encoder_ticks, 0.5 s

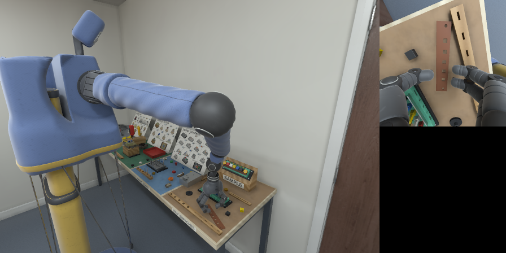R joints 70 82 -108 115 -57 -18 -38, 451 -569 33, -1 0 -100, -92 39 1, 36, tips 0 -30 159, 15 28 160, -15 29 160. Torso joints 913. Base. Camera -179 -1102 720, 64 72 -26, 75 -67 -1
2847,2982,817,3361,1404,1842,1611,36,0,-30,159,15,28,160,-15,29,160,913,0,0,2048

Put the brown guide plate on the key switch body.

2872,2975,774,3354,1430,1839,1591,36,0,-30,160,15,28,160,-15,29,160,912,0,0,2048
